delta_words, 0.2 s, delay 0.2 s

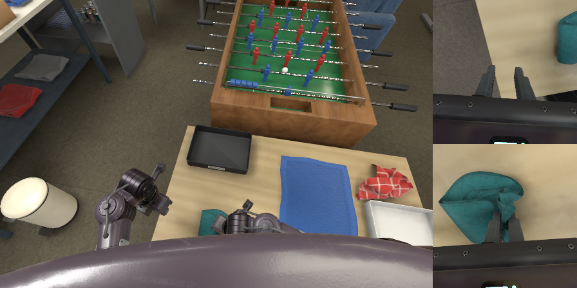R 27 793 123, -17 98 9, 86 19 -48, 9. L -188 708 183, 6 100 -3, 90 -7 -43, 30. Base. Camera 815, 0 85 53, 100 0 0

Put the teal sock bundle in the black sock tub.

R left 20 up 45 away 13 ccw 1 tipright 1 close 5 L right 0 B500500500
